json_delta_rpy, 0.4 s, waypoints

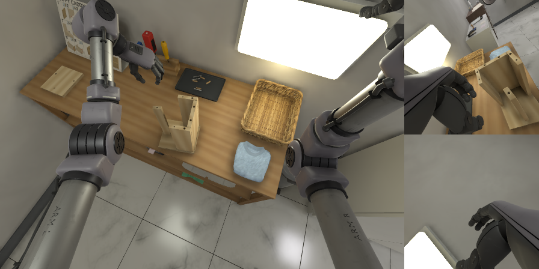R 583 -295 1440, 74 -4 -68, 68 9 73, 68, tips 15 5 124, 24 88 125, 5 89 125, -15 89 122, -37 88 109. L 662 189 1104, 1 -1 -100, -2 100 -1, 36, tips 15 -21 124, 23 -73 125, 5 -72 125, -13 -73 122, -33 -73 109. Base. Head 0 66. Camera 219 0 1608, 41 0 -91, 0 -100 0

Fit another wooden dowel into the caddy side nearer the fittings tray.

{"right": {"position": {"x": 0.1, "y": 0.5, "z": -0.1}, "rotation": {"roll": 0.1, "pitch": 0.0, "yaw": 0.0}, "thumb": {"thumb_x": -0.8, "thumb_y": -0.4, "thumb_z": 0.0}, "index": {"index_x": 0.0, "index_y": 0.2, "index_z": 0.0}, "middle": {"middle_x": 0.0, "middle_y": 0.1, "middle_z": 0.0}, "ring": {"ring_x": -0.3, "ring_y": 0.3, "ring_z": 0.0}, "little": {"little_x": 0.2, "little_y": -0.3, "little_z": 0.3}}, "left": {"position": {"x": 0.1, "y": 0.7, "z": 0.0}, "rotation": {"roll": 0.2, "pitch": 0.1, "yaw": -0.3}, "grip": 0.39, "thumb": {"thumb_x": -0.5, "thumb_y": 0.7, "thumb_z": 0.7}, "index": {"index_x": 0.3, "index_y": 0.1, "index_z": -0.4}, "middle": {"middle_x": 0.0, "middle_y": -0.5, "middle_z": 0.2}, "ring": {"ring_x": -0.2, "ring_y": 0.0, "ring_z": 0.0}, "little": {"little_x": -0.3, "little_y": -0.1, "little_z": 0.0}}, "base": {"forward": 117.3, "left": 21.2, "turn_left": 13.1}}
